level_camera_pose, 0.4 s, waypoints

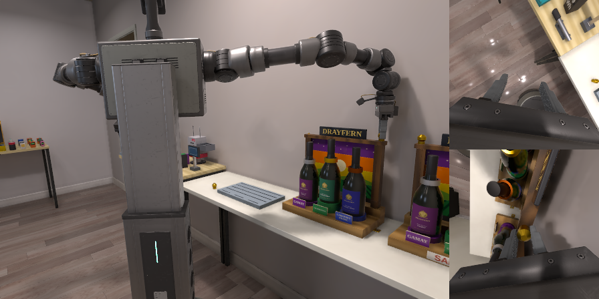R 611 175 1064, 0 100 0, 36 0 93, 26. L -551 234 1540, 3 94 34, 100 0 -8, 66. Base. Camera 542, -1 19 98, 100 4 0
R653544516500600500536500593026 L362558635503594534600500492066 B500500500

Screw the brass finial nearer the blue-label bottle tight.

R653544516500600500467500594041 L362558635503594534600500491066
